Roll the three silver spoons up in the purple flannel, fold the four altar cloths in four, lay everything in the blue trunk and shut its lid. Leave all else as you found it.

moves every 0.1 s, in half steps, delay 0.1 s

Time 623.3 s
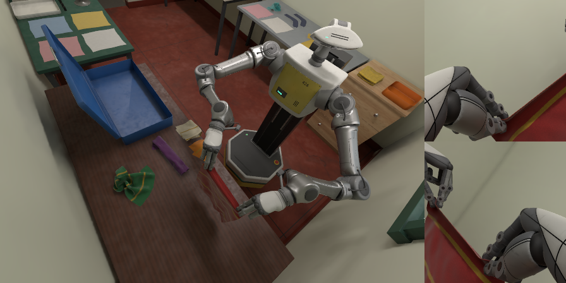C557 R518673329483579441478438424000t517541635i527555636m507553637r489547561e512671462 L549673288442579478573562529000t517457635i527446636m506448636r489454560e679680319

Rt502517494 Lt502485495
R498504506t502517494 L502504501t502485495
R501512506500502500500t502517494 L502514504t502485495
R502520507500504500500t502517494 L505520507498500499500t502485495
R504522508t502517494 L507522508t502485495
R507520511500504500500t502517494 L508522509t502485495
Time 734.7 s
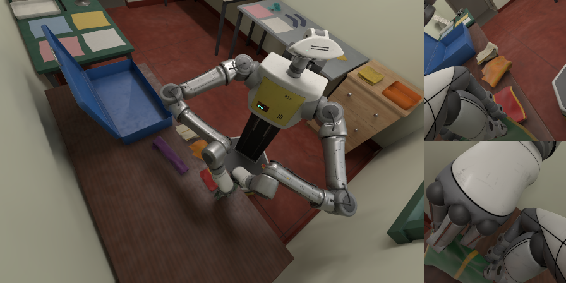C557 R541715320500600500559500419000t516537635i525552635m507555636r489546560e474666412 L558715333500600501559501419000t516461636i525446636m508445636r489454560e656681302

Rt502517495 Lt502481494
Rt502517495 Lt502481494
Rt502517495 Lt502481494
Rt502517495 Lt502481494
Rt502517495 Lt502481494
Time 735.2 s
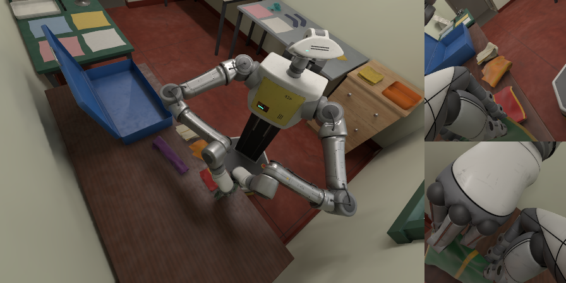C557 R541715320500600500559500419000t516537635i525552635m507555636r489546560e474666412 L558715333500600501559501419000t516461636i525446636m508445636r489454560e656681302

Rt502517495 Lt502481494
Rt502517495 Lt502481494
Rt502517495 Lt502481494
Rt502517495 Lt502481494
Rt502517495 Lt502481494
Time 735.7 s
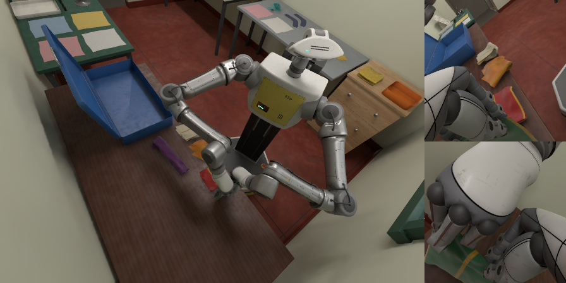C557 R541715320500600500559500419000t516537635i525552635m507555636r489546560e474666412 L558715333500600501559501419000t516461636i525446636m508445636r489454560e656681302

Rt502517495 Lt502481494
Rt502517495 Lt502481494
Rt502517495 Lt502481494
Rt502517495 Lt502481494
Rt502517495 Lt502481494
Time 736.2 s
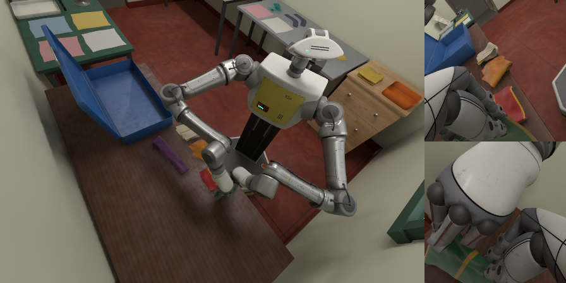C557 R541715320500600500559500419000t516537635i525552635m507555636r489546560e474666412 L558715333500600501559501419000t516461636i525446636m508445636r489454560e656681302

Rt502517495 Lt502481494
R502504501503500502500t502517495 L503504502502500501500t502481494
R502512501506500505500t502517495 L503512502503500502500t502481494
R503514500508500506500t502517495 L503516500506500505500t502481494
R502514497508500506500t502517495 L504516498506498505500t502481494
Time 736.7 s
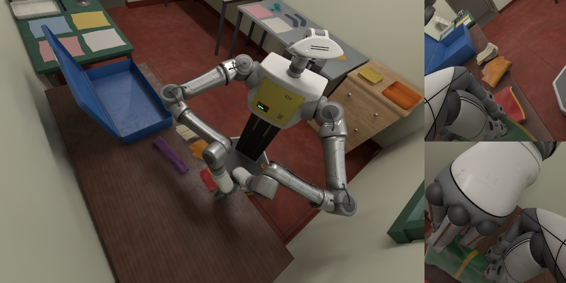C557 R541717320498600503559503419000t516537635i525552635m507555636r489546560e475666410 L559717333499600503559503419000t516461636i525446636m508445636r489454560e657683303

R505516494508500506500t502517495 L508516493508498506500t502481494
R509518492508500506500t502517495 L510518490507500508500t502481494
R511518486508500506500t502517495e522494466 L513520487508500506500t502481494
R512518484509500507500t502517495 L515520484509500507500t502481494
R512518484509500507500t502517495 L515518484509500507500t502481494
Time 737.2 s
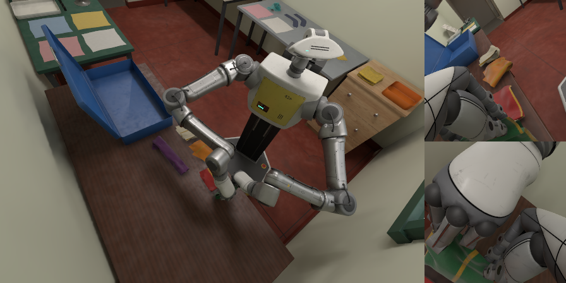C557 R543722318493599510559512420000t516537635i525552635m507555636r489546560e480665402 L560722331493599510559512420000t516461636i525446636m508445636r489454560e663687305

R512518484508500506500t502517495 L515518484509500507500t502481494
R511516486508498506500t502517495 L514518486508500506500t502481494
R511516489508498506500t502517495 L512518484508500506500t502481494
R511516486507500508500t502517495 L511518486508500506500t502481494
R511516486507500508500t502517495 L514518486509500507500t502481494
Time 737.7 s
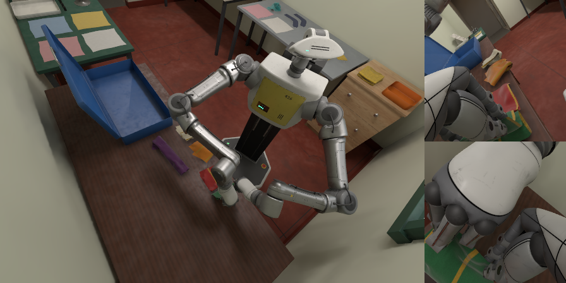C557 R546727314487597518558522422000t516537635i525552635m507555636r489546560e486665394 L563727326487598518557522421000t516461636i525446636m508445636r489454560e668691308

R513516487508500506500t502517495 L514518486511500506500t502481494
R511516486508500506500t502517495 L514518486509500505500t502481494
R511516486508500506500t502517495 L513518487508500506500t502481494
R511516486508500506500t502517495 L511516486508500506500t502481494
R511514486508500506500t502517495 L513516487508500506500t502481494
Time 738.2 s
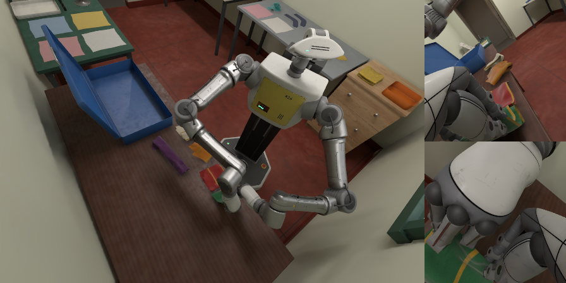C557 R549732310482595526556532424000t516537635i525552635m507555636r489546560e494665387 L566732322481595526556532423000t516461636i525446636m508445636r489454560e671696310

R511514486508500506500t502517495 L513514487506500505500t502481494
R511514486508500506500t502517495 L514514486506498505500t502481494
R511514486505500507500t502517494 L512516484506500505500t502481494
R511514486505500507500t502517494 L511516486506500505500t502481494
R511514486506500505500t502517495 L511514486508500503500t502481494
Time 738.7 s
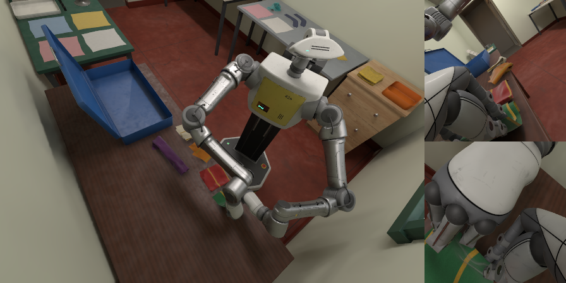C557 R552736306476592532554540426000t516537635i525552635m507555636r489546560e503666380 L569736318476592532554540426000t516461636i525446636m508445636r489454560e673699313

R512514484506498505500t502517495m499492496 L514514486508500503500t502481494
R512512484506498505500t502517495 L514514486506500505500t502481494
R512512484505500504500t502517495 L514514486506500505500t502481494
R511512486505500504500t502517495 L514512486505500504500t502481494
R511512486503500505500t502517495 L514512486505500504500t502481494
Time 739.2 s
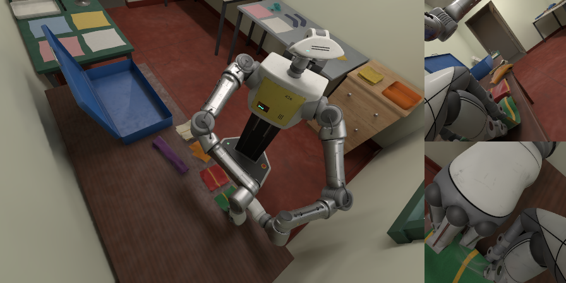C557 R555740301473588538553547429000t516537635i525552635m507555636r489546560e513667374 L573740314472588538552547429000t516461636i525446636m508445636r489454560e674701314

R511512486503500505500t502517495 L513512487505500504500t502481494
R506506492t502517495 L508508493t502481494
Rt502517495 Lt502481494
Rt502517495 Lt502481494
R498498503500500500500t502517495 Lt502481494
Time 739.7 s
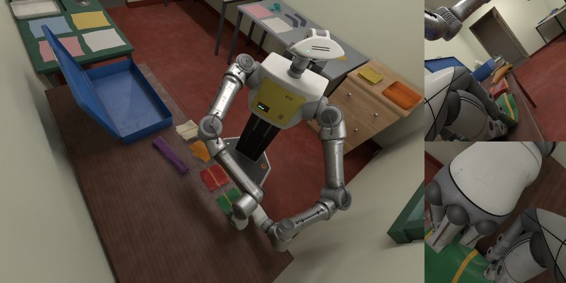C557 R557742299470587540551550430000t516537635i525552635m507555636r489546560e518667372 L575742311470586540551550430000t516461636i525446636m508445636r489454560e674702315

Rt502517495 Lt502481494
Rt502517495 Lt502481494
Rt502517495 Lt502481494
R500496503t502514496i499497499m500495497r500499503 L502496501t502485495i499504498m498506496r500501503
Rt501510498i500503501m500500499r500499506 Lt501490497i500501499m499502498r500501506
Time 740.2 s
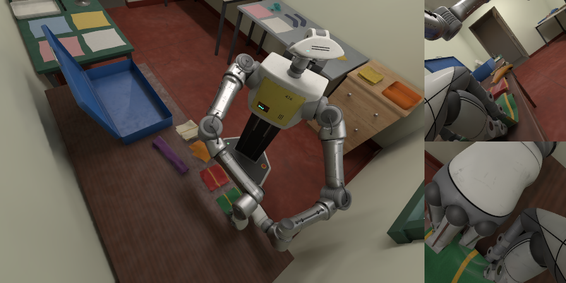C557 R557742299470586541551550430000t516537635i525552635m507555636r489546561e519667372 L575742311470587540551550430000t516461636i525446636m508445636r489454560e674702315

R502496501t501503499i500509500m500507499r500499508 L502496501t501497499i500495500m499496499r500504508
R501498498t501505499i500506500m499503499r500499506 L501496498t501494498i500495500m500499499r500503508
R503498500t500501499i500509499m499505499r500499505 L501496498t501497498i501489500m499496499r500501506
R503498500498500499500i500504499m500502500r500499503 L501496498498500499500t501495498i502490500m500499499
R503496500497500498500t499496500i500504500m500505501r500499502 L503496500t500499499i501487499m500496500e498490493
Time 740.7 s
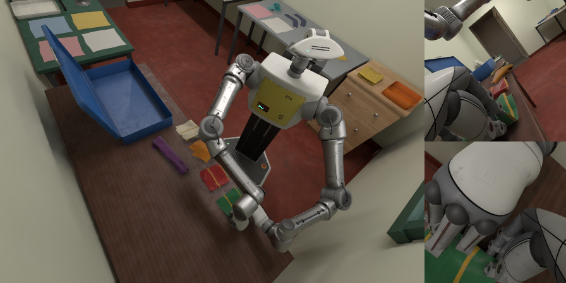C557 R558742298471587540551550430005t517541634i525563635m506561635r489544570e520667371 L575742310471587540551550430003t517458634i526439636m507440635r489457571e674702315

R502496501497500498500t499497500i500501500m500502500 L503496500497500498500t500502500i500498499m500498500
R502498501495500496500t499494500i500504500m500505500 L503496500495500496500t499506501i499500500m500495501
R503498500494500495500t500498500i500501500m500502500 L501494498494500495500m500497501
R504496498492500497500t499496500i500504500m500504500 L502494497494500495500t499507500i500497500m500495500
R504496498492500497500i500502500 L502494497494500495500t500502500i500500499m500499500
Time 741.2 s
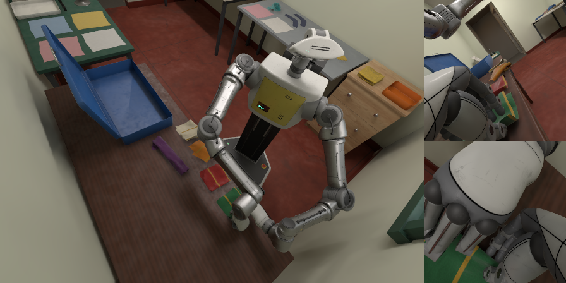C557 R559742297473589536553545428015t516535634i525566635m507566635r489543571e518668372 L576741309474589537553545428013t516464634i526434636m507435636r489457572e675699313

R504496498494500495500t499495500i500505500m500505500 L504494498494500495500t499504500i500497500m500497500
R504496495492500494500t500498500i500502500m500502500 L505494497492500494500t500501500i500499500
R506496492492500494500t499496500i500504500m500504500 L507496495491500495500t499505500i500495500m500495500
R510498490491500493500t500498500i500502500m500502500 L507496491489500494500t500501500i500499500m500499500
R513498487491500493500t500497500i500503500m500503500e504502498 L510496487489500491500t499504500i500496500m500497500
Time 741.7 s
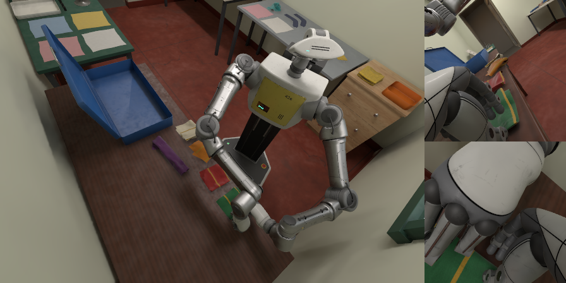C557 R561742294478593530555537425025t515530634i525572635m507572635r489543571e516670373 L578741307478593530555537425022t515469634i526430635m507430636r489457572e676696312

R512496484489500491500 L511494486489500491500t500501500i500499500m500499500
R511494486488500493500 L511494486489500491500t499504500i500496500m500496500
R510494490488500493500t500499500 L513492487489500491500t500501500i500499500m500499500
R502488497489502491500 L513488490491498493500t499504500i500496500m500496500
R495480503489504491500 L511482493491498495500t500501500i500499500m500499500
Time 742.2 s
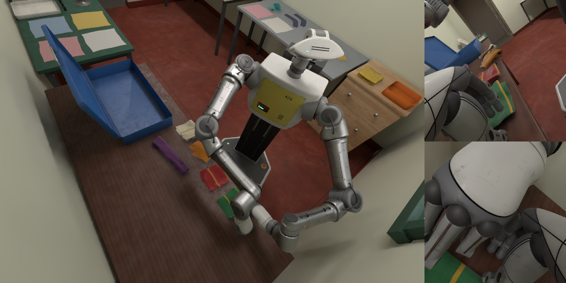C557 R564741290485597521557526422029t515528634i525573635m507573635r489543571e514670375 L581740302485597521558526422028t515472634i526427635m507427636r489457572e677692310

R487466510491510493500 L514468496492496494500t499504500i500496500m500496500
R482452514489514494500 L514454498492494494500t500501500i500499500m500499500
R476444517489518494500 L514446501492490494500t499504500i500496500m500496500
R475444521491520493500t500499500i500501500m500501500 L512448501494490495500t500501500i500499500m500499500
R473452525492520494500 L507458501497488498500t499504500i500497500m500497500
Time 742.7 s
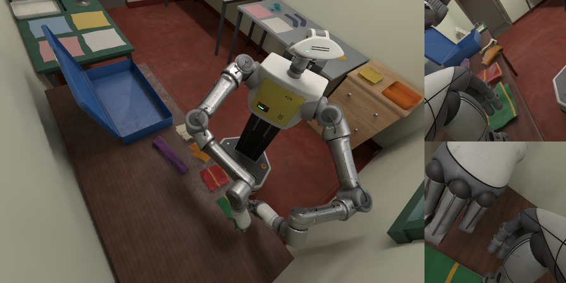C557 R559729293493599513547515413029t515528634i525573635m507574635r489543571e502668381 L585729301489598513564517425037t514476634i526423635m507423636r489457572e683685308

R472460529491520495500t500498500i500502500m500502500 L502466501500488500500i500498500
R470468535491522495500 L500472503500486500500e511484499
R467468542491522495500t500498500i500502500m500502500 L498472503500486500500e511484499
R460470550490522497500 L494472501500484500500e511486499
R455472557491522498500t500498500i500502500m500502500 L493474499502482501500
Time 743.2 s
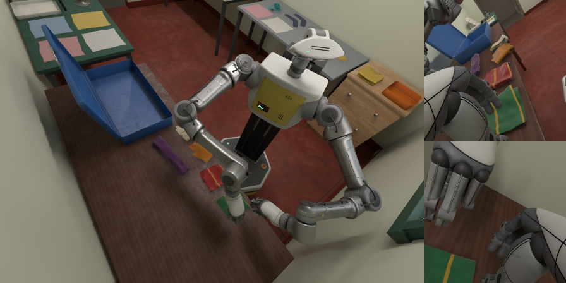C557 R551720301498600505530505405034t514526634i526576635m507576635r489543571e489669393 L585721301488599512573517434041t514478634i526421635m507421636r489457572e687681308

R451474563491524498500 L493476499500480500500
R448474569491526498500t500498500i500502500m500502500e448504569 L493478499500478500500
R443478575491526498500 L488482499499476502500
R440480580491526498500t500498500i500502500m500502500 L487484497499476502500
R438486586490528500500 L485486496500474500500
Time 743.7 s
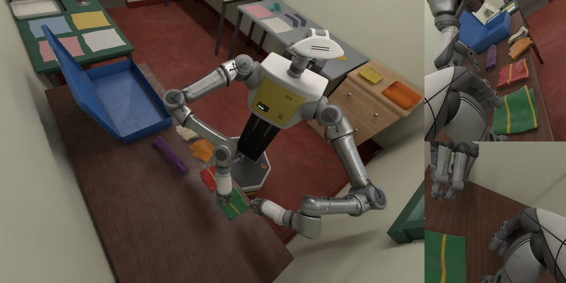C557 R537714319500600496507496400039t514523634i526579635m507579635r489543571e475671413 L582717299485599509585517450041t514478634i526421635m507421636r489457572e691678309

R440488583490528500500 L484488498500474500500
R462494554t500499500 L488492499499484502500
R485498522500506500500 L496496502499494502500
hold
hold
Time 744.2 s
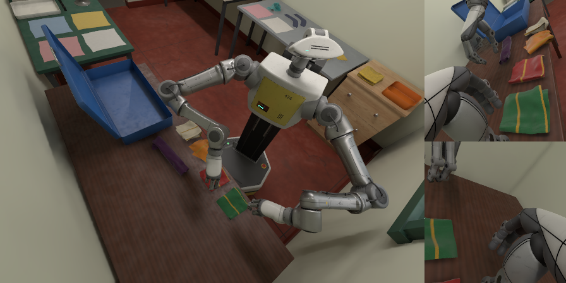C557 R529713330500600491494491401041t514522634i526579635m507580635r489543571e470674425 L580715299484598507590517461041t514478634i526421635m507421636r489457572e692678309

hold
hold
hold
L499498504
hold
hold
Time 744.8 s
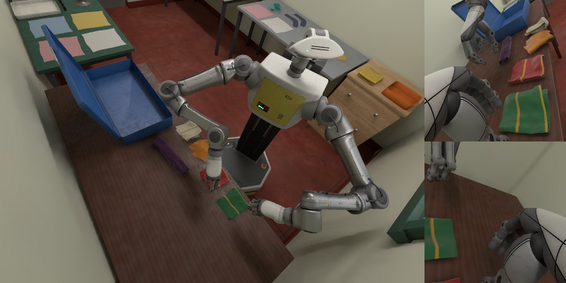C557 R529713330500600491494491401041t514522634i526579635m507580635r489543571e470673425 L580715299484598507590517460041t514478634i526421635m507421636r489457572e692678309

R500498503
hold
B497500496
B487498486
B472497471
B458495457
B447495446
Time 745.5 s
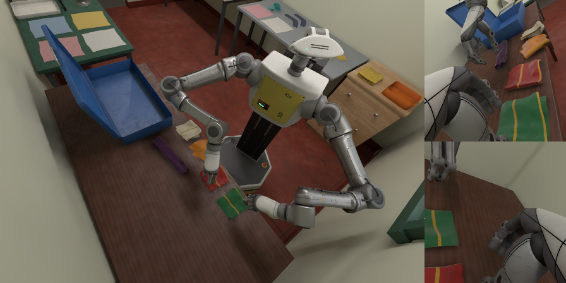C557 R525713345499600492486492401041t514522634i526580635m507580635r489543571e473673445 L573716311485598509587518454041t514478634i526421635m507421636r489457572e687678313

B441495440
B438495437
B441495439
B447495444
B457496455
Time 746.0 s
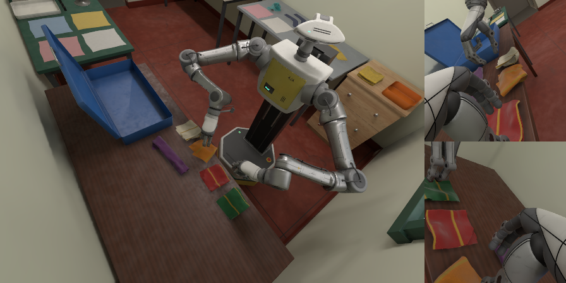C557 R523712395497600491465491407041t514522634i526580635m507580635r489543571e493673502 L562715350487598511575517436041t514478634i526421635m507421636r489457572e673678327

B469497468
B485498484
hold
hold
hold
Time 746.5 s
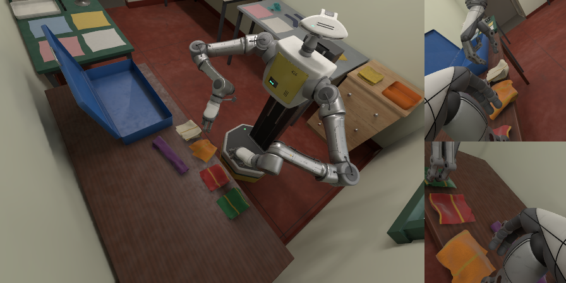C557 R523713407497600492460491409041t514522634i526580635m507580635r489543571e501674517 L560716360488598512571517432041t514478634i526421635m507421636r489457572e669678331

hold
hold
hold
hold
R501510506492500504500 L500506516505490507500
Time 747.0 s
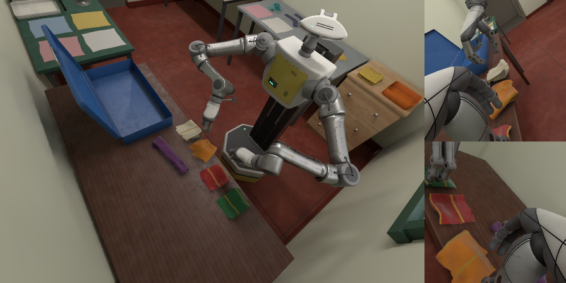C557 R523713407497600492460491409041t514522634i526580635m507580635r489543571e501673517 L560715360487598512571517432041t514478634i526421635m507421636r489457572e669678331

R506518512484500508500 L504512531509478512500
R508524519481502508500 L506514538512474514500
R506524518481502508500 L504514537510474516500
R506528515481500508500 L502518537510474516500
R504528514480500510500 L502520537509476517500
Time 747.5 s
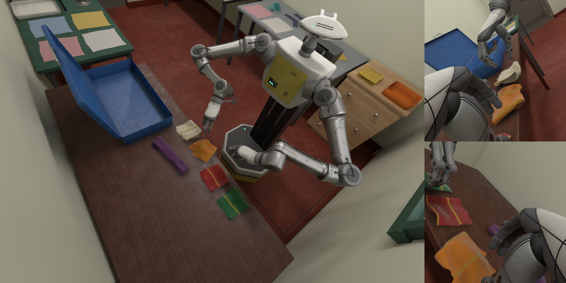C557 R524718409490597477460474412041t514522634i526580635m507580635r489543571e505686525 L560719369473595516581532451041t514478634i526421635m507421636r489457572e680686335

R506526515480500510500 L500520536508476516500
R506526515481502508500 L500520536508476516500
R506526515481502508500 L497520536506474518500
R507528513481500508500t500499500i500501500m500501500 L494522533506474518500i500499500m500499500
R507528513481500508500 L494524531505476517500
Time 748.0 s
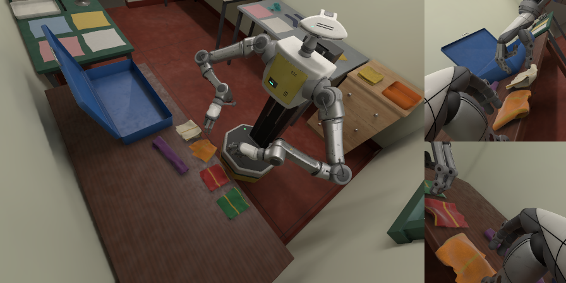C557 R525725412482590461463457418042t514522634i526580635m507580635r489543571e513700536 L559724377455588515584547472041t514478634i526420635m507421636r489457572e687708349

R507528513481502508500t500498500i500502500m500502500e540548537 L492526529505476517500t500501500
R507528513480502510500 L492526529504474518500t500502500i500499500m500498500
R507528513480500510500t500498500i500502500m500502500 L489526530502474520500t500501500m500499500
R506530515481500508500 L489528530501474518500t500502500i500498500m500498500
R506530512481500508500t500498500i500502500 L489530530499474517500t500501500i500499500
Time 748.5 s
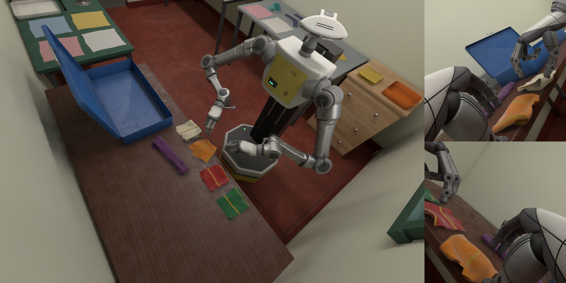C557 R527732415475581446466441427046t514520634i526582635m507583635r489543571e526713545 L556731384440579506579561493045t514480634i526419635m507419636r489457572e688733379

R506528512481502508500m500501500 L489532530498474519500t500503500i500497500m500498500
R506528512483502509500t500498500m500502500 L489534530498474519500t500501500i500499500
R509530512483502509500t500498500i500502500m500502500e571550526 L489534530498474519500t500503500i500497500m500498500
R507530511480500510500e580550522 L491534528498474519500t500501500i500499500
R507528511480500510500t500498500i500502500m500502500 L489534527497474520500t500503500i500497500m500497500
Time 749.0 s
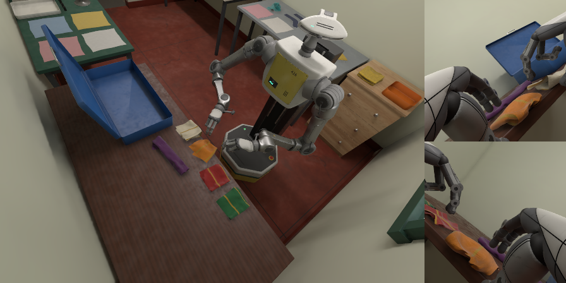C557 R528739417469568434471427438051t513517634i526585635m507585635r489543571e544726553 L552739391428568490568573510051t513483634i526416635m507416636r489457572e686746419

R507528511484500508500 L487534526496476518500
R505520507489500504500 L492522517497486510500
R503508502496500502500
hold
L503500500500500500500
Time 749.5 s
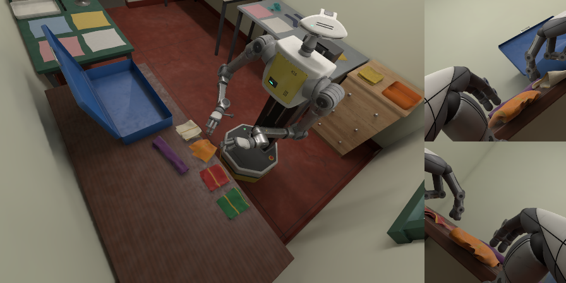C557 R529744419466562429473421444054t513516634i526586635m507586635r489543571e556732554 L550743394424562481560579515054t513484634i526414635m507414636r489457572e682746439

hold
hold
hold
L502498497
R504498498
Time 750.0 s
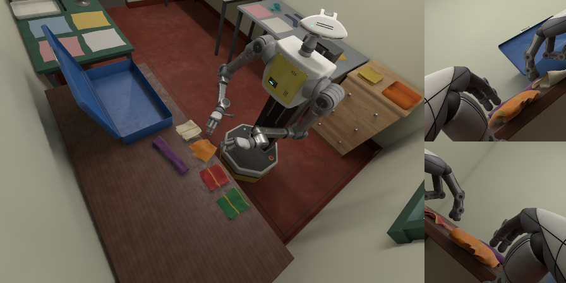C557 R529743419466562429473421444054t513516634i526586635m507586635r489543571e556732554 L550743394424562481560579515054t513485634i526414635m507414636r489457572e682746439

hold
hold
hold
L487500497500500503500
L472500496
L465500496
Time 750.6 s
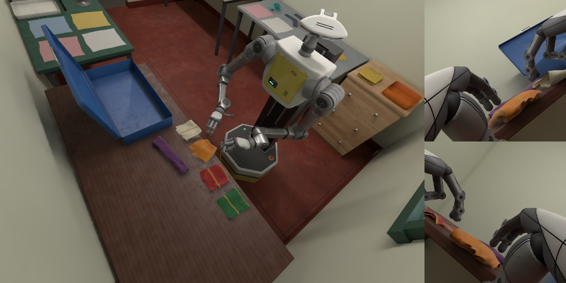C557 R529743418466562429473421444054t513516634i526586635m507586635r489543571e556732554 L548743393423561481559579515055t513485634i526414635m507414636r489457572e680746438

L467498497499498502500i500501500m500501499
L468500495499498504500
L468500495e469504488
L468500495500500503500e471504482
L470498496e470504486
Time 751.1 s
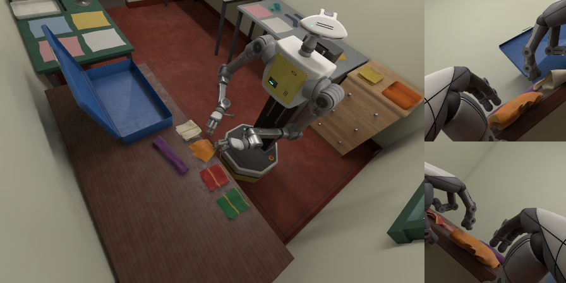C557 R529743418466562429473421444054t513516634i526586635m507586635r489543571e556732554 L539744392422560480558580515054t513485634i526414635m507415635r489457572e671747437

L481498498499500502500e479502494
Le492500497
hold
hold
L503502500t500498500i500502500m500501500
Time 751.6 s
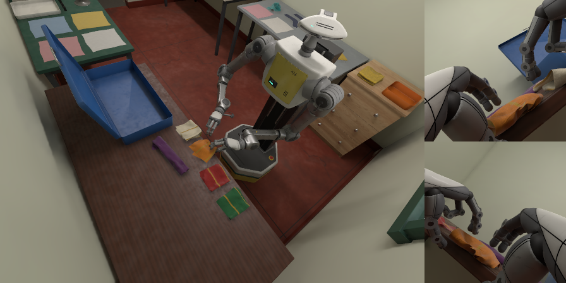C557 R529743418466562429473421444054t513516634i526586635m507586635r489543571e556732554 L535744392422559480557581515054t513485634i526414635m507415635r489457572e668747436

R501498498 L500504500t501495500i500505500m500504500
L500504500i500505500
L498502499t501494500i500506500m500505500e499502489
L498502499t501493500i500507500m500507500
Lt501496500i500505500m500504500
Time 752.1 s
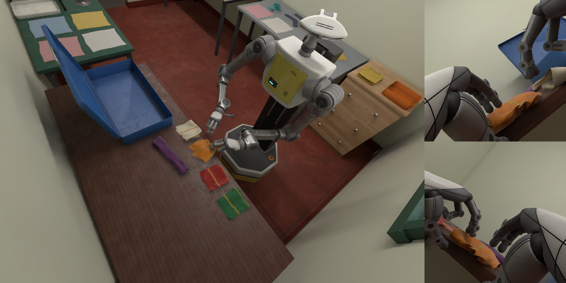C557 R529743418466562429473421444054t513516634i526586635m507586635r489543571e556732554 L535745392422559480557581515042t514479634i526421635m507420635r489457572e668748435

L497498500t501496500i500505500m500504500
L497498500t501496500i500505500m500504500
Li500505500
Lt501496500i500505500m500504500
Lt501496500i500505500m500504500
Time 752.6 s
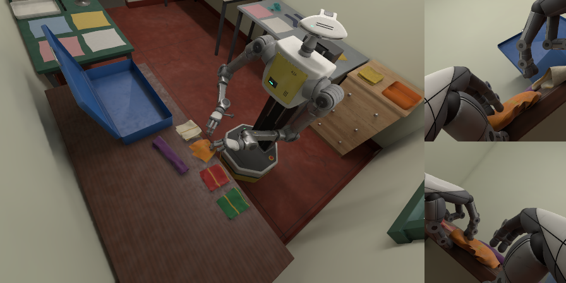C557 R529743418466562429473421444054t513516634i526586635m507586635r489543571e556732554 L534745392422559480557581515027t515472634i526430635m507427635r489457572e667747435

Lt501496500i500505500m500504500
Lt501496500i500505500m500504500
Lt501496500i500505500m500504500
Lt501496500i500505500m500504500
Lt501496500i500505500m500504500
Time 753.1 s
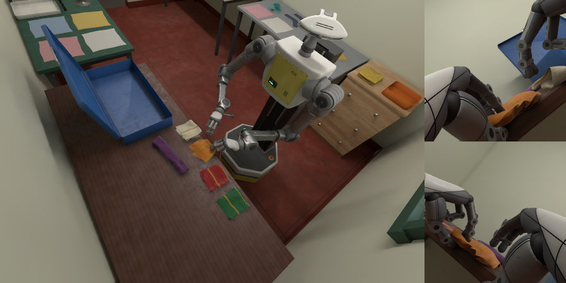C557 R529743418466562429473421444054t513516634i526586635m507586635r489543571e556732554 L534745392422559480557581515014t516466634i526437636m507433635r489457572e667747435

Lt501496500i500506500m500504500
Lt501496500i500506500m500504500
Lt500501500i500506499m500504500
Lt500501500i499506499m500505501
Lm500505500
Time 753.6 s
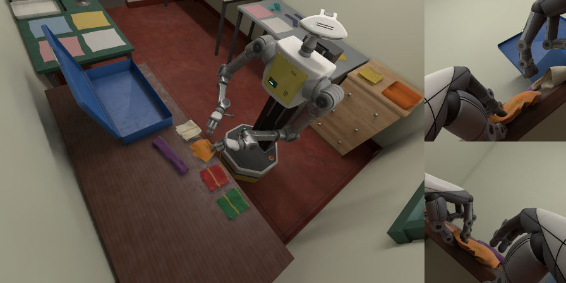C557 R529743418466562429473421444054t513516634i526586635m507586635r489543571e556732554 L534745392422559480557581515005t516463635i526445636m507439635r489457572e668747435

Lm500505500
Lm500506499
Lm500506500
Lt501494499m500501499
Lt501489498i499504499m499502498r500500498
